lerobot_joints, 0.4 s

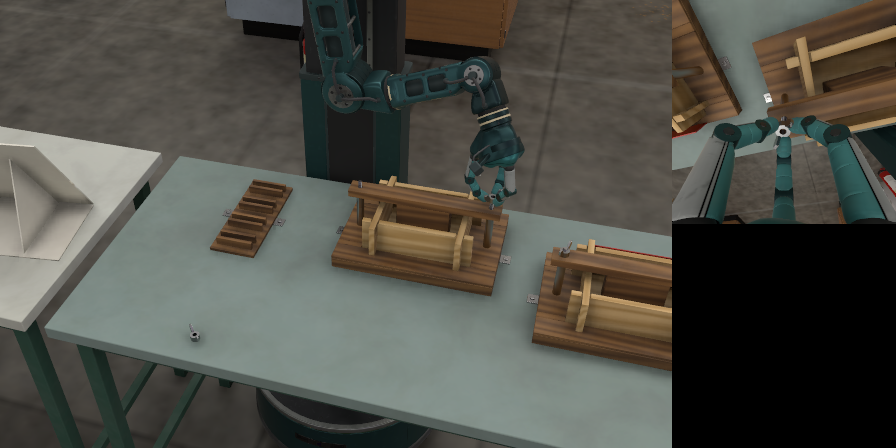R joints -87 1 111 -26 -81 -139, 144 352 162, -1 2 -100, -72 -69 -1, 14, tips 0 -16 152, 13 7 152, -13 8 152. Torso joints 833. Base. Camera 1420 451 1133, -73 -24 -64, -29 96 -3
{"j1.pos": -87.3, "j2.pos": 1.3, "j3.pos": 110.6, "j4.pos": -26.3, "j5.pos": -80.6, "j6.pos": -139.0, "grip.pos": 10, "thumb_x.pos": 0.0, "thumb_y.pos": -16.1, "thumb_z.pos": 152.2, "index_x.pos": 12.8, "index_y.pos": 7.4, "index_z.pos": 151.9, "middle_x.pos": -13.3, "middle_y.pos": 7.7, "middle_z.pos": 151.8, "t1.pos": 833.2, "forward.pos": 0.0, "left.pos": 0.0, "turn_left.pos": 0.0}

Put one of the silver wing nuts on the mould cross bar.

{"j1.pos": -87.4, "j2.pos": 1.0, "j3.pos": 108.9, "j4.pos": -26.5, "j5.pos": -78.9, "j6.pos": -138.1, "grip.pos": 0, "thumb_x.pos": 0.0, "thumb_y.pos": -9.5, "thumb_z.pos": 149.3, "index_x.pos": 11.8, "index_y.pos": 2.4, "index_z.pos": 149.9, "middle_x.pos": -10.3, "middle_y.pos": 2.7, "middle_z.pos": 149.8, "t1.pos": 833.2, "forward.pos": 0.0, "left.pos": 0.0, "turn_left.pos": 0.0}
